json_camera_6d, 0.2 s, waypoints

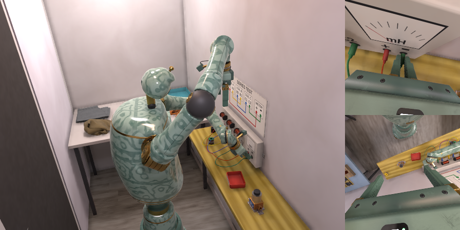R 203 -73 1152, 8 88 46, -8 -46 89, 110. L 436 237 1603, 69 57 45, 21 44 -87, 11. Base. Camera 1072, -8 -88 -46
{"right": {"position": [0.203, -0.073, 1.152], "rotation": [-0.994, 0.108, -0.036, -0.081, -0.456, 0.886], "gripper": 0.110}, "left": {"position": [0.436, 0.237, 1.603], "rotation": [0.694, -0.696, -0.184, 0.209, 0.440, -0.873], "gripper": 0.011}, "base": [0.000, 0.000, 0.000]}

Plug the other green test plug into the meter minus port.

{"right": {"position": [0.207, -0.073, 1.153], "rotation": [-0.994, 0.106, -0.037, -0.081, -0.456, 0.886], "gripper": 0.110}, "left": {"position": [0.450, 0.233, 1.606], "rotation": [0.674, -0.713, -0.195, 0.215, 0.442, -0.871], "gripper": 0.000}, "base": [0.000, 0.000, 0.000]}
